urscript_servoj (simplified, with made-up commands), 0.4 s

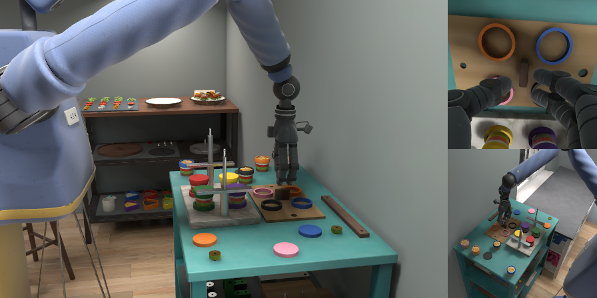R joints 122 17 -127 104 -57 24 -100, 747 -31 84, -1 0 -100, 8 -100 0, 26, tips 0 -25 177, 15 23 178, -15 23 178. Torso joints 615. Base. Camera 454 -1282 530, 9 96 -27, 100 -9 0
servoj([2.1355, 0.2944, -2.2130, 1.8212, -0.9967, 0.4147, -1.7512])
rq_move(212)
set_thumb([0.000, -0.025, 0.177])
set_index([0.015, 0.023, 0.178])
set_middle([-0.015, 0.023, 0.178])
set_torso([0.615])
set_base([0.000, 0.000, 0.0000])

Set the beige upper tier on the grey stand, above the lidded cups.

servoj([2.0970, 0.2840, -2.2346, 1.8245, -0.9718, 0.3606, -1.7409])
rq_move(224)
set_thumb([0.000, -0.021, 0.177])
set_index([0.015, 0.020, 0.178])
set_middle([-0.015, 0.019, 0.178])
set_base([0.000, 0.000, -0.0004])
